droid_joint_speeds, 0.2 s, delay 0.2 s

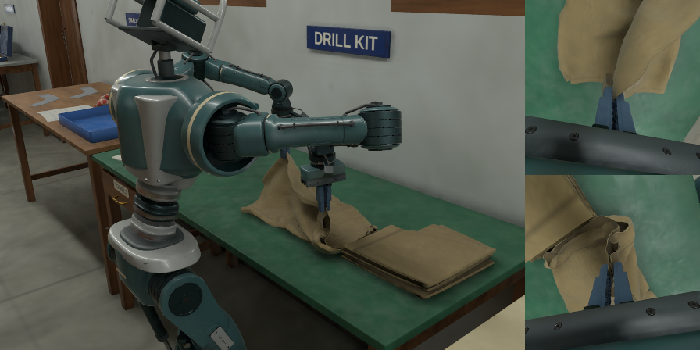R joints 96 48 -111 123 -98 74 5, 372 -173 931, 5 -1 -100, -95 31 -5, 6. L joints 103 33 -110 97 96 -74 -31, 485 138 978, 5 0 -100, -100 4 -5, 3. Torso joints 430. Base. Camera -523 -1151 1519, 54 76 -35, 81 -59 -4

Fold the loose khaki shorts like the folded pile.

[0.02, -0.07, -0.03, -0.33, 0.10, -0.07, -0.36, 0.93, -0.05, -0.09, 0.01, -0.19, -0.12, 0.09, -0.13, 1.00, 0.012, 0.000, 0.000, 0.00]
